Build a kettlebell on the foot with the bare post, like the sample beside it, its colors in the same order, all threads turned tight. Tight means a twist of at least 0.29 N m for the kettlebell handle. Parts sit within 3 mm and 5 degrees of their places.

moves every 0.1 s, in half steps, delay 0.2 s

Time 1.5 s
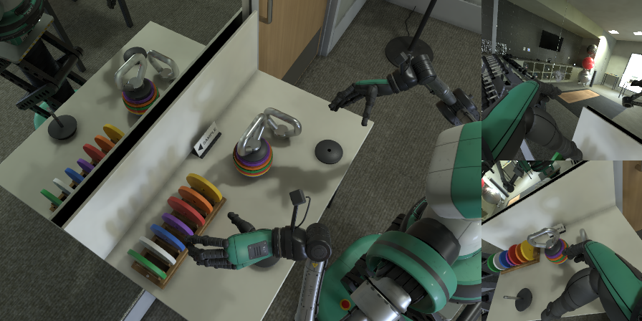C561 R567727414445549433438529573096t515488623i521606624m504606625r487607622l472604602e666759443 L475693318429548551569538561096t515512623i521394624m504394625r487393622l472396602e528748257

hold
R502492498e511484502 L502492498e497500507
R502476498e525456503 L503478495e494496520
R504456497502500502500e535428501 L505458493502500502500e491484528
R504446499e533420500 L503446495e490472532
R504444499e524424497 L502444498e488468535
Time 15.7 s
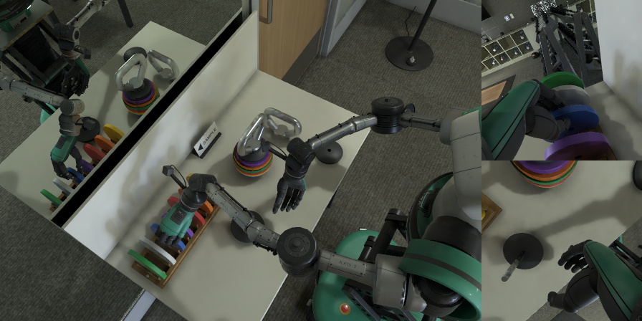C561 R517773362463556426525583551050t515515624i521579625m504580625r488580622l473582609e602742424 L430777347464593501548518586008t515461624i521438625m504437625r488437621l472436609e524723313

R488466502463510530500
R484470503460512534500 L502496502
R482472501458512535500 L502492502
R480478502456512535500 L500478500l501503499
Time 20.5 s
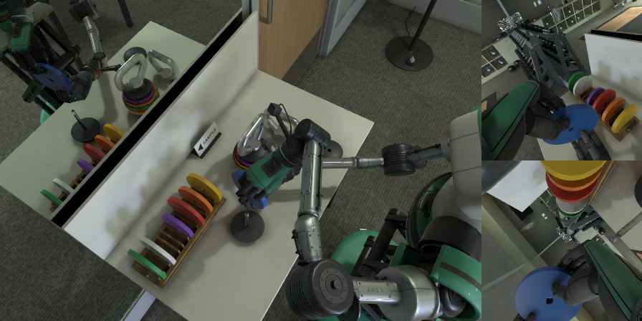C561 R493744363463423449433561458014t515532623i521561625m504561625r487562622l472559609e614770399 L496719360472594516575511565008t515461624i520438626m504438625r488439621l473438608e527677284

R507496503508500488500t504531486i499481493m501490496l501498499 L497492494507500493500e505494485
R509494504513500481500 L494492491510500490500t502469484i500522491r500503499e504498479
R509496506516500477500 L494496489513498485500e501506473
R510494508517502474500t503529487m500491496 L490498488515498483500
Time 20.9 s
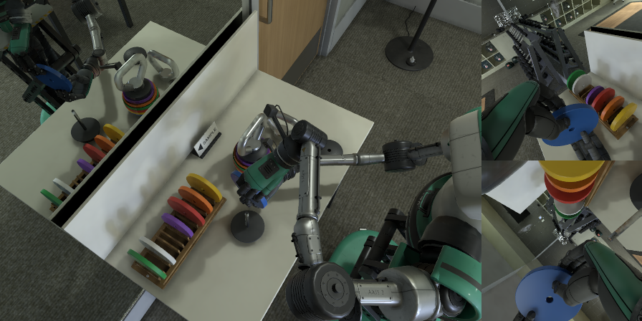C561 R494744363458428445437567461012t516533623i520561625m504560625r488561622l472558609e615769405 L494720359476595520575505566008t515461624i520437626m504438625r488439621l473438608e527677281

R512496508521502472500t503527489i500483494m500492497l500500501 L487504486517498481500
R514496508523502469500t502525490e499436590 L487508484518498478500
R514498508524502467500t502524490i500484494m501493497r500496499l500499500e494424585 L487512484520498478500
R514500508523504463500t502522491i499485494l500498499e487420572 L484518483520498476500
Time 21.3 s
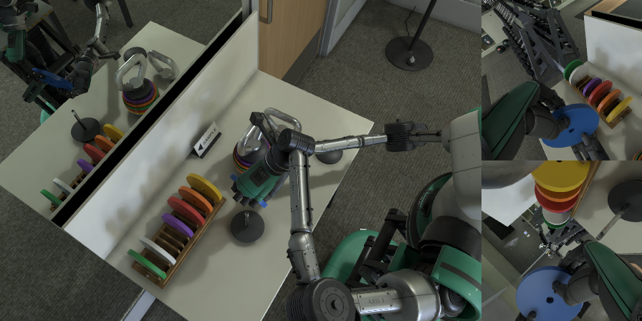C561 R495745365445446437451582472012t515533623i521561625m504560625r488561621l472558609e617760422 L492721357489594532574486566008t515461624i520437626m504438625r487438621l473438608e527681274

R512502508525504463500t502521492i499485495e485420558 L484524483522498475500
R510504508527504460500e481430538 L484532483521498473500t501470485m500509496
R510508508527506460500t502522492l501499500e476438523 L484538483521496473500
R509510506527506460500t502521492 L484546483521496473500
